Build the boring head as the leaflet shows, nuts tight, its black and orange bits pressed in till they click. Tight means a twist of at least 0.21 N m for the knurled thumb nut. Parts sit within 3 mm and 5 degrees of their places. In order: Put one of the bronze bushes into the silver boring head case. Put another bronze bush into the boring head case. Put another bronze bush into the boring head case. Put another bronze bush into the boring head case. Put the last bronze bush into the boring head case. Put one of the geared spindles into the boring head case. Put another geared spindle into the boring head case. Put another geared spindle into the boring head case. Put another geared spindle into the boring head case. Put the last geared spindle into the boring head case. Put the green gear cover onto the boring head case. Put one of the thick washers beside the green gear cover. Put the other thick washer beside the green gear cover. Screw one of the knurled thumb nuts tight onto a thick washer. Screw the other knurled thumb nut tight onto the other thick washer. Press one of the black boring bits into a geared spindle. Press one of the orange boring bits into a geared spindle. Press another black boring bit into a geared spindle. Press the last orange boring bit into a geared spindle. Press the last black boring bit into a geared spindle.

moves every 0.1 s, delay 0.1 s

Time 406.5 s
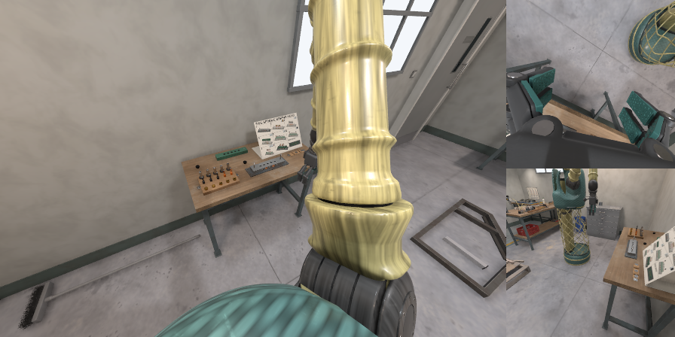C540 R569639405500600500426500433112e536477355

hold
B500500497
B500500490
R500499500 B500500481
B500500471
R502500499 B500500462
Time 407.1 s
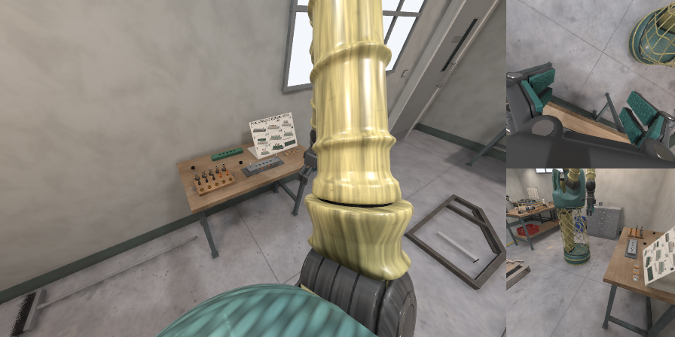C540 R569639405500600500426500433112e535477356

B500500453
B500500445
R501499499 B500500438
B500500432
B500500427
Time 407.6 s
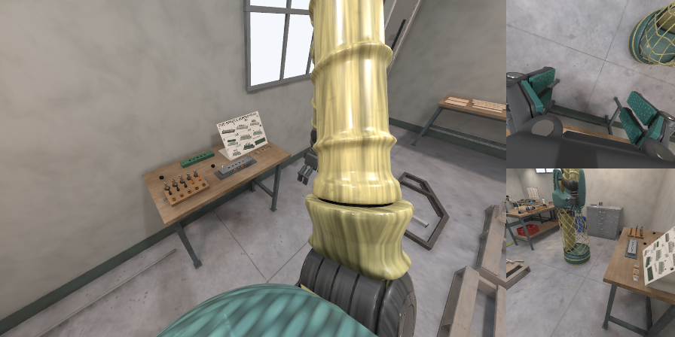C540 R570639405500600500426500433112e533477356

B500500422
R500499498 B500500419
B500500418
R500499499 B500500418
B500500419
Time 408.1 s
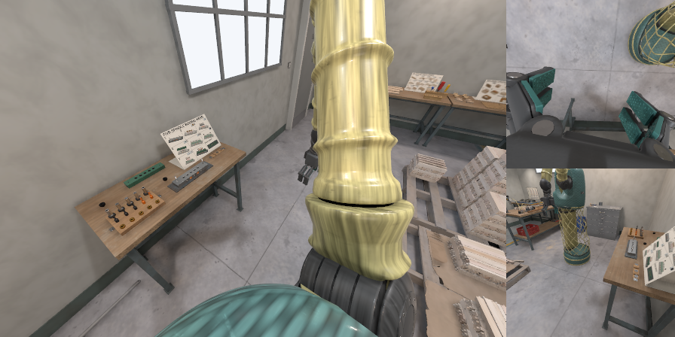C540 R570639405500600500426500433112e532477356

B500500421
B500500425
B500500429
B500500434
B500500441
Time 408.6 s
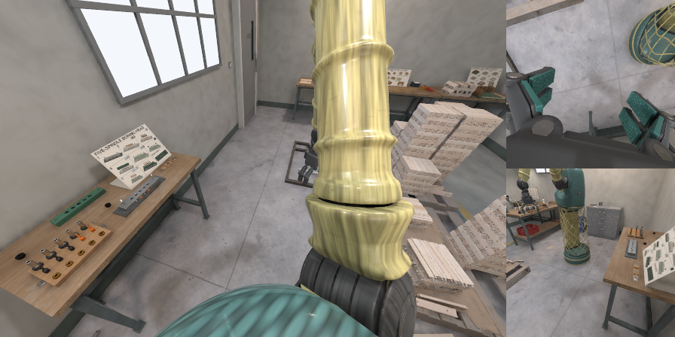C540 R570639405500600500426500433112e533477356

B500500448
R498500500 B500500456
B500500466
R498499500 B500500475
B500500485
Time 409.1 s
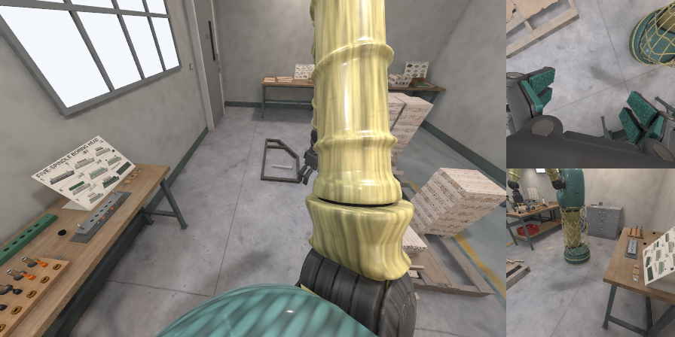C540 R570639405500600500426500433112e535477356

R497499500
B505500505
B514500515
B524501525
R496501502 B533501535
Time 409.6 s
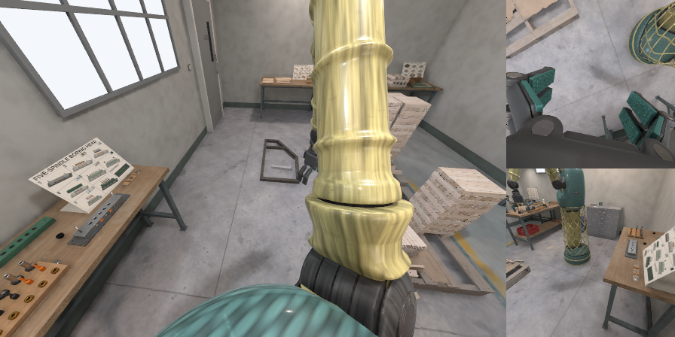C540 R569639406499600500426500433112e537477355

B541502542
R497499500 B548502550
R497499500 B555503557
B561503563
B565504567
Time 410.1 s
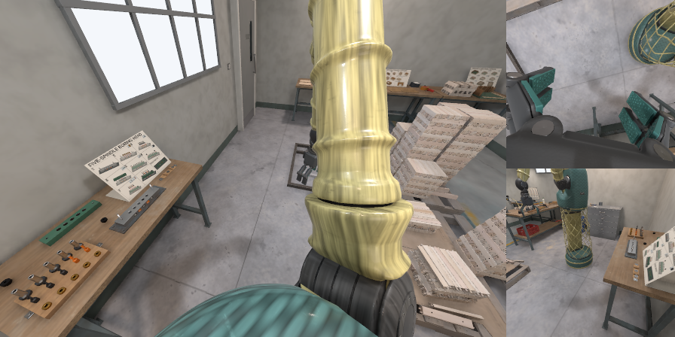C540 R568639406500600500426500433112e540477353

B568504570
B569505571
B569505571
R497498498 B568504568
B565504565
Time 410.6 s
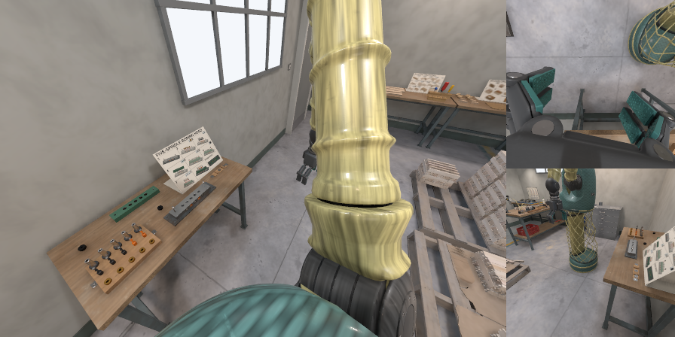C540 R568640405500600500426500433112e540477351

B560504563
B555503556
R501498497 B548503549
B540502542
R503500499 B532502532
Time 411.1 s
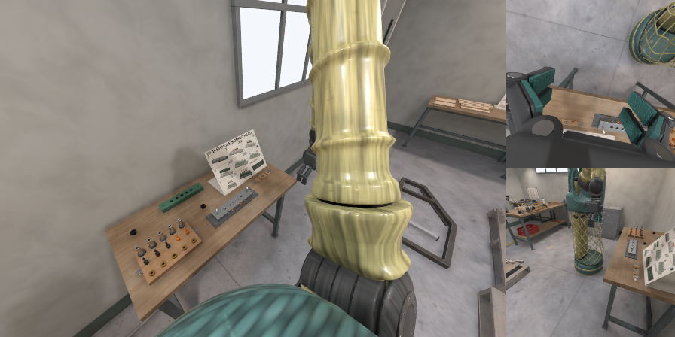C540 R569639405500600500426500433112e540477353

R504500498 B523501523
B514501512
R502498496
hold
hold
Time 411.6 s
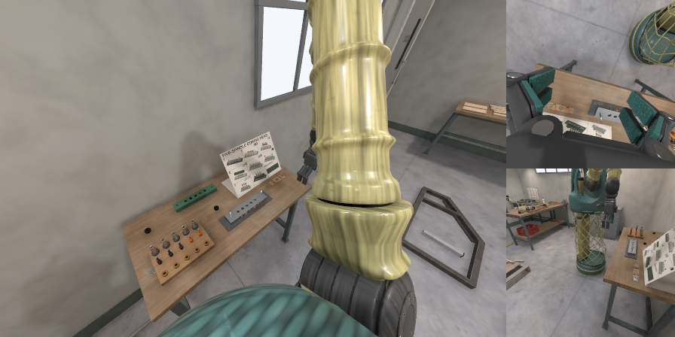C540 R569639405500600500426500433112e536477355

hold
hold
hold
hold
hold
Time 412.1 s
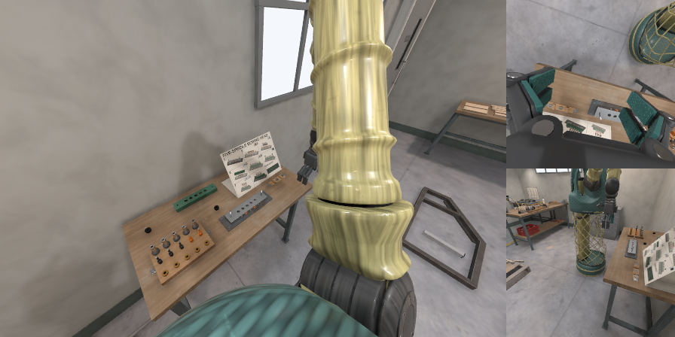C540 R569639405500600500426500433112e536477355

hold
hold
B500500500
R498500498
R495502497499498500500
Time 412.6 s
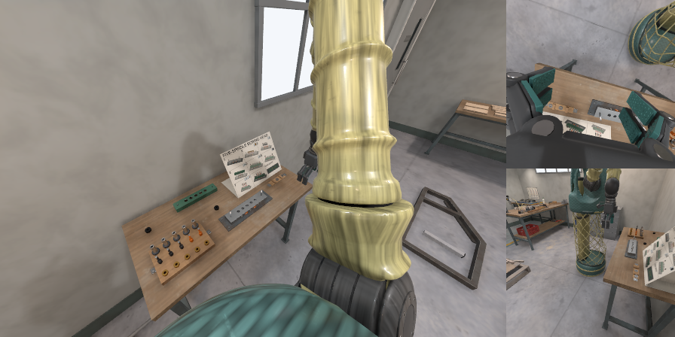C540 R569639405500600500426500433112e536477355

R490505495497497500500e499503503
R486508493496496500500e499504504
R483511490495494500500e497505505
R479513487494493500500e496506507
R476514485493492500500e496507508
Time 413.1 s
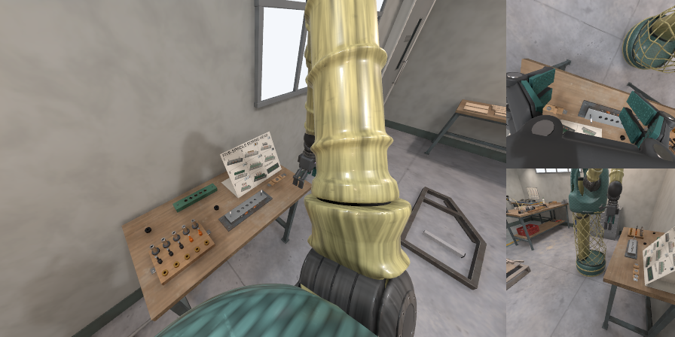C540 R562643401500600493432496427112e535479357

R473515483492491500500e496508509
R471516480492489500500e496509509
R470517479492488499500e495510510
R468518477491487499500e495511511
R467517476491486499500e495512511
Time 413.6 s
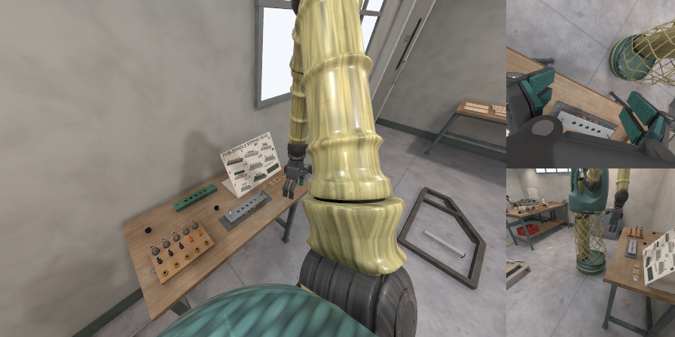C540 R548653391505598479447485417112e532483362

R467517475492485499500e495512511
R467517474492484499500e495513512
R467516473492483499500e495514512
R467515475494482499500e496514512
R467514476495482499500e496515512
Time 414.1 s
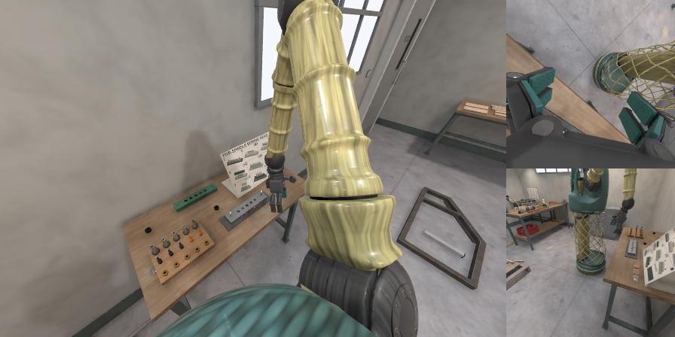C540 R530662378516593468473473408112e527490368

R466514476496482500500e496515512
R466513477497482501500e496516512
R465512480498482502500e497516512
R464511481499482502500e497516511
R464510482501482503500e497516510
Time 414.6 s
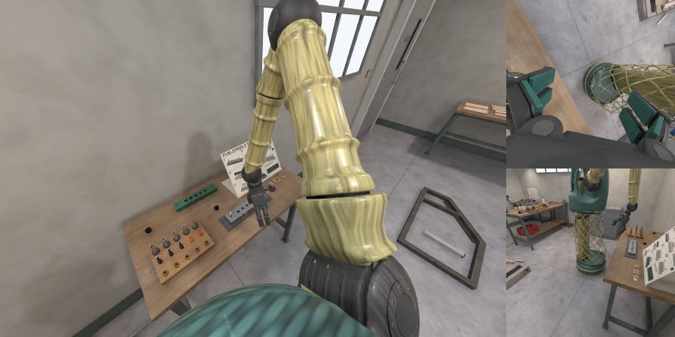C540 R512669366527592471506468405112e523499374

R463508483502483505500e498515510
R461507484502484506500e498514510
R461506485503485507500e498514509
R461504486504486507500e499514509
R461502487504487508500e499513508
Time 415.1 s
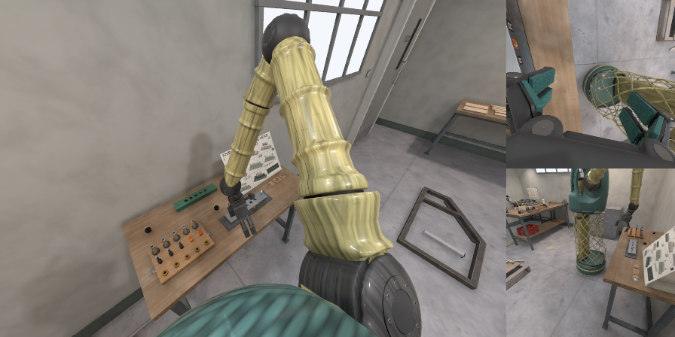C540 R491673357526595483537474411112e520507379

R462501487503488509500e499513507
R463500487503490509500e500512507
R465498489504491509500e500511506
R468497490504492509500e500510505
R470496490503493509500e501508504
